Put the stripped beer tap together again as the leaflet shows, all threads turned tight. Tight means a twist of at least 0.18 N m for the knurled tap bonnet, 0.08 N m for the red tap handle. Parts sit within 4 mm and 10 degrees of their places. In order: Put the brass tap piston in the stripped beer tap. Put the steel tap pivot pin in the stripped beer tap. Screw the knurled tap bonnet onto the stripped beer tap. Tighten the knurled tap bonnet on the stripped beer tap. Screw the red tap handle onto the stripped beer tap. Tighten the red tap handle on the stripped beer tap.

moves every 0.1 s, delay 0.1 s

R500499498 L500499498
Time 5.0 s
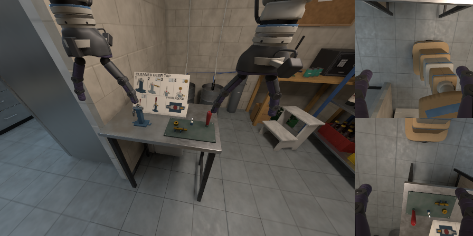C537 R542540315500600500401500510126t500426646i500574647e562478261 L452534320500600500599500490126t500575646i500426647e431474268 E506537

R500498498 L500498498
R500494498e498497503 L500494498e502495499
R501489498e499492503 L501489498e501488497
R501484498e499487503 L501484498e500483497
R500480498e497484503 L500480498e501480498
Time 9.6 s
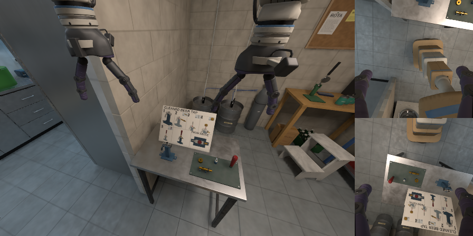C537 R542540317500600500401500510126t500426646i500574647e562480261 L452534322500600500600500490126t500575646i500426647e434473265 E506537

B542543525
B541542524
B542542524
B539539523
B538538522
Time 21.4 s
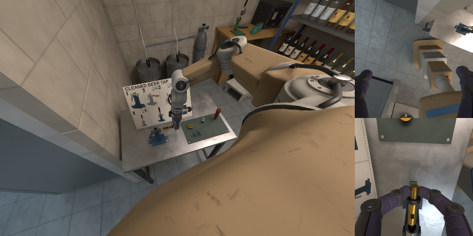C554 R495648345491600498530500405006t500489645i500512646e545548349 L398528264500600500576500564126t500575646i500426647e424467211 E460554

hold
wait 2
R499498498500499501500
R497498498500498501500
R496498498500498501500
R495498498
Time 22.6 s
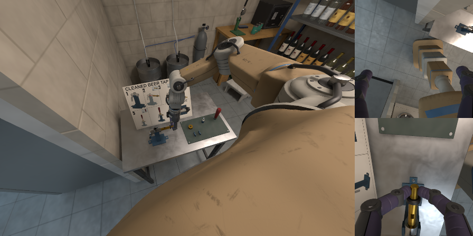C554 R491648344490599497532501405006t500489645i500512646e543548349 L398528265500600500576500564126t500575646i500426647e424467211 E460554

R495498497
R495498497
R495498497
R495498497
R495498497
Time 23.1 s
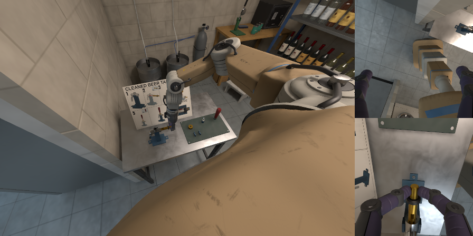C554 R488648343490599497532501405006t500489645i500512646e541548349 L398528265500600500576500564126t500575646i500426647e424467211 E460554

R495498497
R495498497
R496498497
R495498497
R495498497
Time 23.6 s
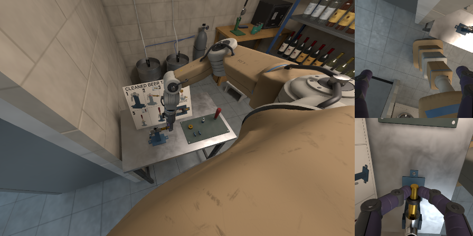C554 R486648342490599497532501405006t500489645i500512646e538549348 L398528264500600500576500564126t500575646i500426647e424467211 E460554

R495498497
R495499497
R496499497
R495498496
R495498497
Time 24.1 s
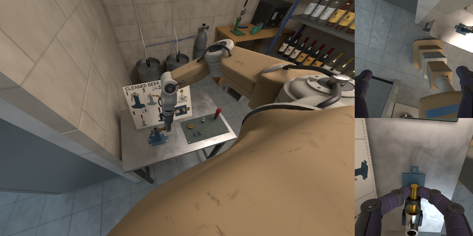C554 R483648341490599497532500405006t500489645i500512646e535549348 L398528264500600500576500564126t500575646i500426647e424467211 E460554

R495498497
R496498497
R496498497
R495498497
R495498497
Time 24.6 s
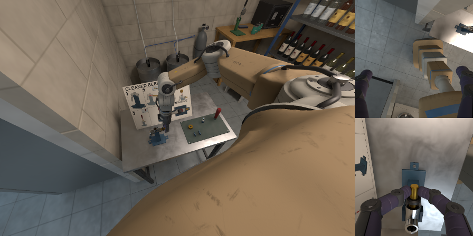C554 R480648340490599497532501405006t500489645i500512646e533549347 L398528264500600500576500564126t500575646i500426647e424467211 E460554

R495498497
hold
R499498498
hold
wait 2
R499499498t500512495i500481492
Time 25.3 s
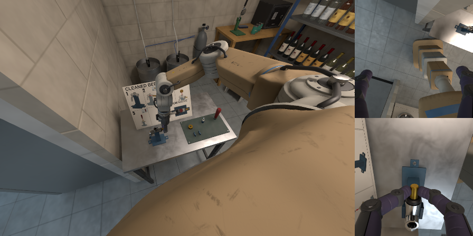C554 R478648340490599497532501405006t500489645i500512646e531550346 L398528264500600500576500564126t500575646i500426647e424467211 E460554

Rt500501500i500499500
Rt500498500i500502500
Rt500496500i500504500
Rt500494500i500506500
Rt500493500i500506500
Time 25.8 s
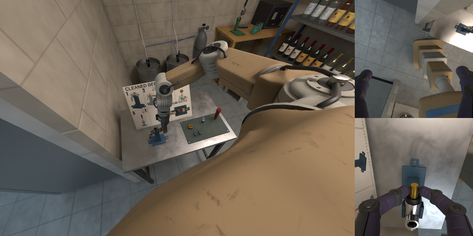C554 R478648339490599497532501405013t500485646i500515646e531550346 L398528265500600500576500564126t500575646i500426647e424467211 E460554

Rt500496500i500504500
hold
R503497500
R510492502
R519487505500500499500
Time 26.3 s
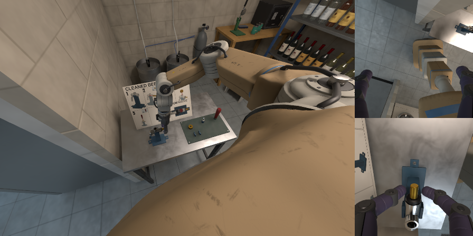C554 R479648340490599497532501405023t500480646i500520646e531550347 L398528264500600500576500564126t500575646i500426647e424467211 E460554

R532487510
R542491515500500498500e533487508
R547497519501501497500
R548502521
R548504522500500498500
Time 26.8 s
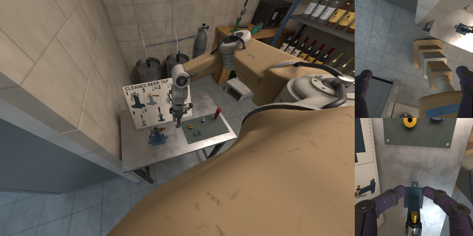C554 R499644348493600498531501405023t500480646i500520646e546544350 L398527264500600500576500564126t500575646i500426647e424467211 E460554

R548504521500500497500
R548504521501501497500
R548504521501501498500
R547504520501501498500
R547505521501501497500
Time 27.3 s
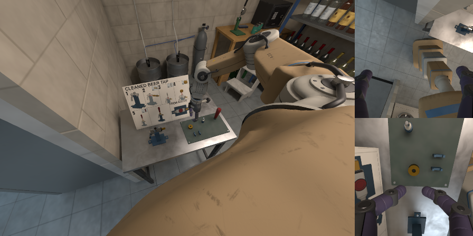C554 R525647360497600499530500405023t500480646i500520646e566543349 L398527265500600500576500564126t500575646i500426647e424467211 E460554

R544508519
R539511517501500498500e511501496
R527512512
R517511507
R508506502
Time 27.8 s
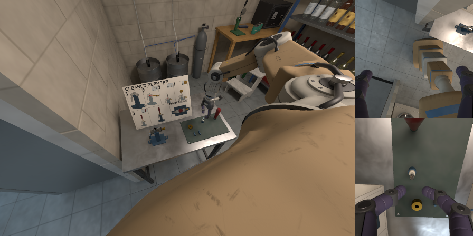C554 R544653369500600499530499405023t500480646i500520646e575544346 L398528264500600500576500564126t500575646i500426647e423467211 E460554

hold
hold
hold
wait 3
R499498498
hold
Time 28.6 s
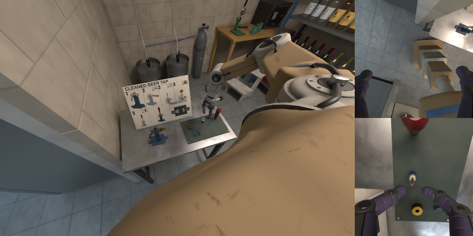C554 R546655370500600500530500404023t500480646i500520646e576545346 L398528264500600500576500564126t500575646i500426647e423467211 E460554

hold
hold
R499508500
R498518501
R498520500
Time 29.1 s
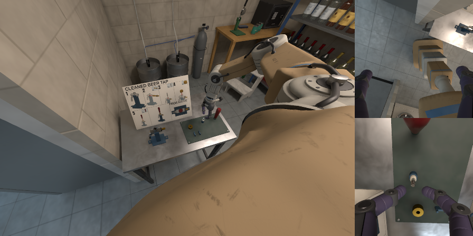C554 R545658370500600500530500404023t500480646i500520646e574546346 L398528264500600500576500564126t500575646i500426647e423467211 E460554

R499517499
R500509498
hold
hold
hold
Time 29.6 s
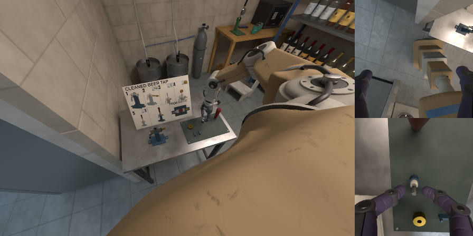C554 R545664370500600500530500405023t500480646i500520646e570551346 L398527264500600500576500564126t500575646i500426647e424467211 E460554

Rt500504500i500496500
hold
Rt500504500i500496500
Rt500504500i500496500
Rt500504500i500496500
Rt500504500i500496500
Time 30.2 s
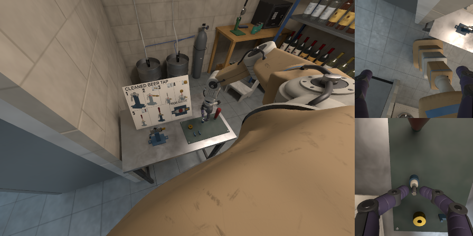C554 R545664371500600500530500404014t500485646i500516646e570551346 L398528264500600500576500564126t500575646i500426647e424467211 E460554

Rt500504500i500496500
Rt500504500i500496500
Rt500504500i500495500
Rt500503499i500495498
Rt500509495i500486493
Rt500515492i500478488
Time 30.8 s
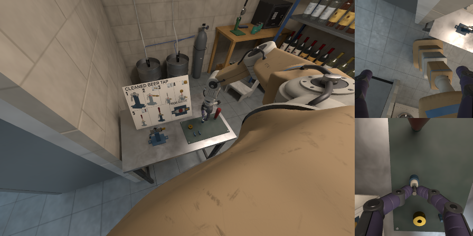C554 R545664371500600500530500404004t500490646i500511647e570550346 L398528264500600500576500564126t500575646i500426647e424467211 E460554

R500497499t500516491i500477487
R500489498t500513494i500480490
R499480498t500508497i500487495
R494473496t500506498i500490496
R486470492t500507497i500489495
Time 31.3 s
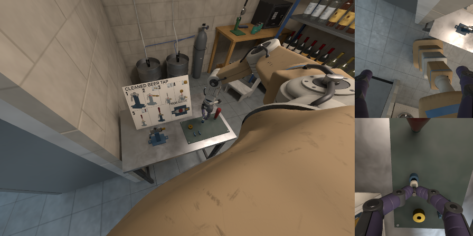C554 R545660370500600500530500404002t500491645i500510646e573548346 L398528264500600500576500564126t500575646i500426647e424467211 E460554

R473473487
R462478482t500510496i500486494
R456479479t500512494i500483492e475493508
R457479479t500513494i500481491e471492508
R456479479t500508497i500488495
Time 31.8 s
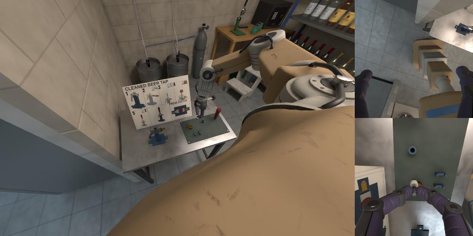C554 R529647364500600500530500405002t500491646i500510646e569542348 L398528264500600500576500564126t500575646i500426647e423467211 E460554

R458480479t500506497i500490496
R456479479
R456480479t500507497
R457480479
R456479479
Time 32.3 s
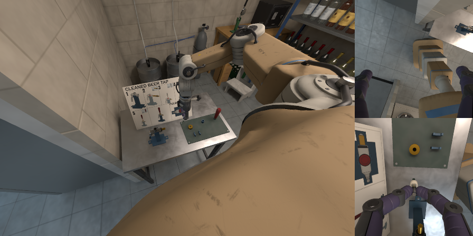C554 R506637353500600500530500404003t500491646i500510646e552540351 L398528264500600500577500564126t500575646i500426647e423467211 E460554

R456479479
R457480479e458491493
R456483478e454486489
R456486479e454486485
R459491480e457492482
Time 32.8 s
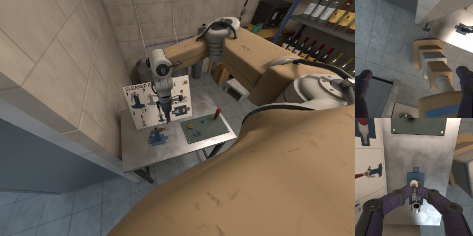C554 R482627343500600500530500404003t500491646i500510646e530534348 L398528264500600500576500564126t500575646i500426647e424467211 E460554

R466498483
R479506489
R494512495t500508496i500488495
R500509499t500507497i500490496
R502503500
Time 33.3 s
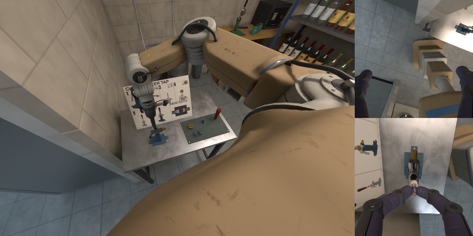C554 R467628336500600500530500405003t500491646i500510646e515535342 L398528264500600500576500564126t500575646i500426647e424467211 E460554

hold
hold
hold
hold
hold
R502498499
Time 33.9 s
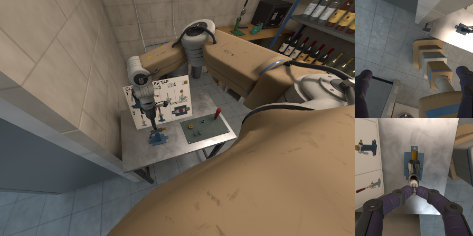C554 R467629336500600500530500405003t500491646i500510646e515535342 L398528264500600500576500564126t500575646i500426647e424467211 E460554

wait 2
R501499499
hold
R501500499
R500502499499500499500
R500504499
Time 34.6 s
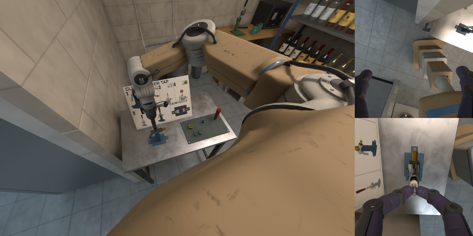C554 R468630336500600500530500404003t500491646i500510646e515535342 L398528264500600500576500564126t500575646i500426647e424467211 E460554

R501504499499500500500
R501504499
R501504499
R501504499
R501504499
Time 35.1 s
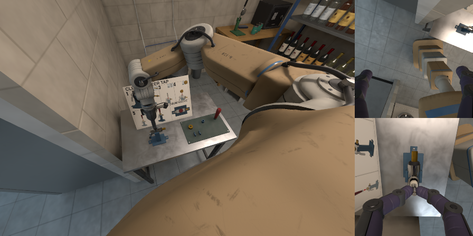C554 R467633336501600498530498405003t500491646i500510646e514537341 L398528264500600500576500564126t500575646i500426647e424467211 E460554

R501504499
R501504499
R501504499
R501504499
R501504499
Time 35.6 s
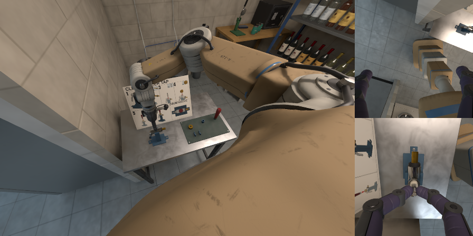C554 R467636336501600498530498404003t500491646i500510646e514539341 L398528264500600500576500564126t500575646i500426647e424467211 E460554

R501504498
R501503498
Rt500508497i500488495
R501498499t500509496i500486494
hold
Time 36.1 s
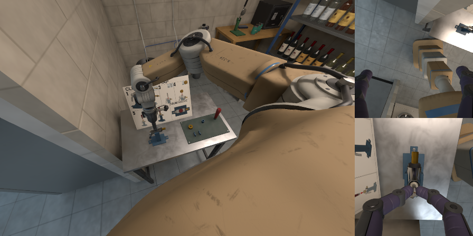C554 R467637336500600499530499405002t500491645i500510646e514541341 L398528265500600500576500564126t500575646i500426647e424467211 E460554

hold
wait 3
Rt500505498i500493497
Rt500501500i500499500
Rt500498500i500502500
Rt500496500i500504500
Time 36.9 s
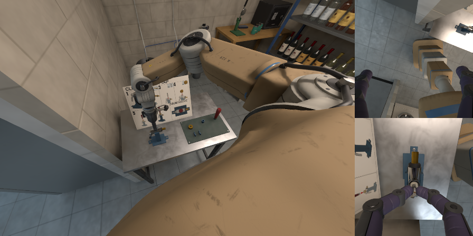C554 R467637336500600498530498404003t500491646i500511646e514540341 L398528264500600500576500564126t500575646i500426647e424467211 E460554

Rt500490500i500509500
Rt500490500
Rt500494500
Ri500502500
hold
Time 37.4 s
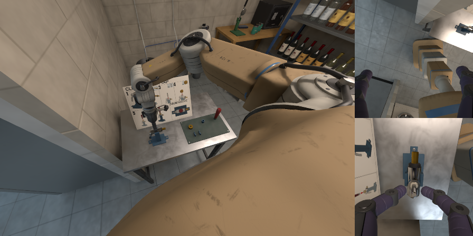C554 R467637336500600498530498404023t500480646i500519647e514541341 L398528264500600500576500564126t500575646i500426647e424467211 E460554

hold
R507493501500496500500t500489500i500511500
R514487503500492500500
R522486506500488500500t500491500
R528490508500486500500
R532501510500484500500
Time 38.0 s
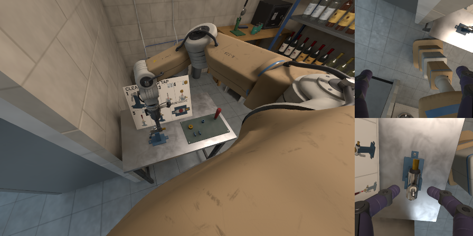C554 R473633338501600499540499408043t500469646i500529647e519537344 L398528264500600500576500564126t500575646i500426647e424467211 E460554

R533514512500483500500i500501500
R534520513500482500500
R534520512500482500500
R534520513500483500500
R535521513500483500500
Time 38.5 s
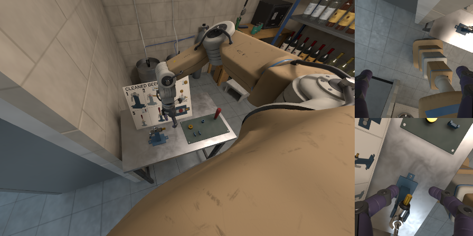C554 R490640345501600499567499426046t500468646i500531647e533539349 L398528264500600500576500564126t500575646i500426647e424467211 E460554

R534520512501482501500
R534520512501482501500
R534520512501483500500e526514500
R533520512501483500500e528517498
R532520512500485500500
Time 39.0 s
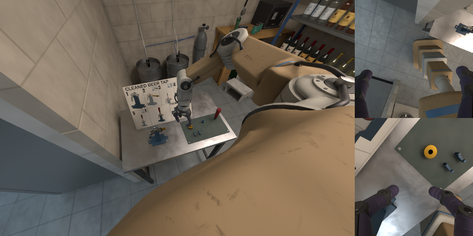C554 R509653352501600500588499452046t500468646i500531647e547545350 L398528265500600500576500564126t500575646i500426647e423467211 E460554

R530521511500488500500
R523517508501493501500e515513497
R516511505501496501500e512512497
R508505502
hold
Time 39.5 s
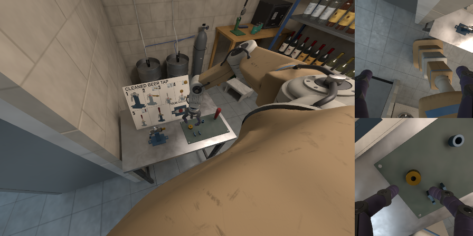C554 R522663358500600500595500469046t500468646i500531647e557551349 L398528264500600500576500564126t500575646i500426647e423467211 E460554

hold
hold
hold
hold
hold
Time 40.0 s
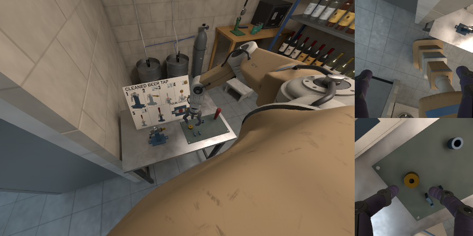C554 R523664358500600500595500469046t500468646i500531647e558552348 L398528265500600500576500564126t500575646i500426647e423467211 E460554

R499498498
hold
hold
hold
R499506499
R498513500
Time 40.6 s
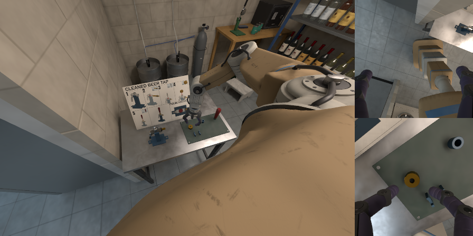C554 R523664358500600500595500469046t500468646i500531647e557552348 L398528265500600500576500564126t500575646i500426647e423467211 E460554

R498517500
R499518499
R499516499
R500511499
R500505498
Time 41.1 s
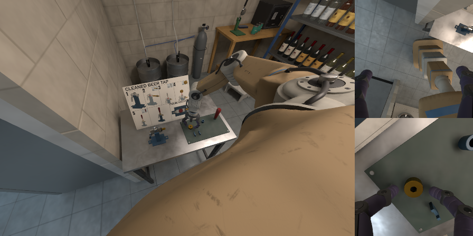C554 R522673359500600499595500469046t500468646i500531647e553558347 L398528265500600500576500564126t500575646i500426647e423467211 E460554

R500500498
hold
hold
Rt500505500i500495500
hold
Rt500505500i500495500
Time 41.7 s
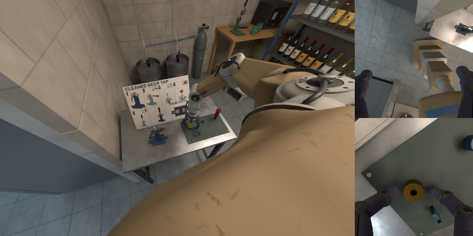C554 R522675359500600500595500469044t500469646i500530647e552560346 L398528265500600500576500564126t500575646i500426647e423467211 E460554

Rt500505500i500495500
Rt500505500i500495500
Rt500505500i500495500
Rt500505500i500495500
Rt500501500i500498500
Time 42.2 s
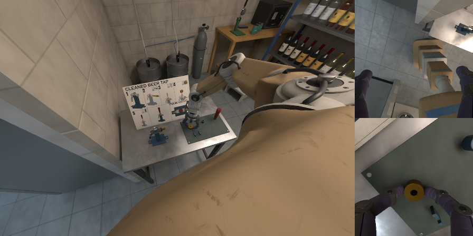C554 R522675359500600500595500469028t500478646i500522647e552559346 L398528265500600500576500564126t500575646i500426647e423467211 E460554

Rt500510497i500485495
Rt500519492i500471487
R500497498t500526488i500464481
R499489498
R496479497500498500500i500465482
R487471494500493500500
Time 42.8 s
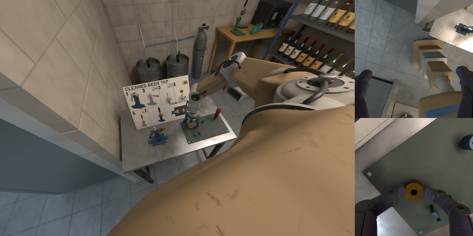C554 R522673358500600500595500469023t500480645i500520646e553558347 L398528265500600500576500564126t500575646i500426647e423467211 E460554

R476467489500488500500
R468465485500485499500
R465465484500484499500
R464464484500483499500
R465464484499482500500
